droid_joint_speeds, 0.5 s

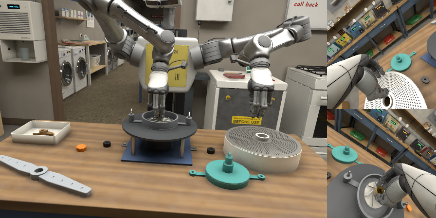R joints 121 37 -107 108 -102 63 -74, 552 6 960, -1 1 -100, 99 -10 -1, 18, tips 16 32 133, 26 66 135, 7 67 135, -11 44 67. L joints 101 91 -105 134 60 -55 76, 580 326 993, 0 0 -100, -100 0 0, 39, tips 14 -23 134, 26 -78 135, 7 -78 135, -11 -43 71. Torso joints 631. Base. Camera 1382 57 1245, -95 -5 -31, -6 100 4

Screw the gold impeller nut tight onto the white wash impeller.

[-0.03, -0.42, -0.09, -0.68, 0.83, 0.81, 1.13, 0.97, 0.001, 0.002, -0.001, 0.000, 0.000, 0.000, 0.000, 0.000, 0.000, 0.000, 0.003, -0.009, 0.00, 0.00, 0.00, 0.00, 0.00, 0.00, 0.00, 0.62, 0.000, 0.000, 0.000, 0.000, 0.000, 0.000, 0.000, 0.000, 0.000, 0.000, 0.000, 0.000, 0.000, 0.000, 0.000, 0.000]
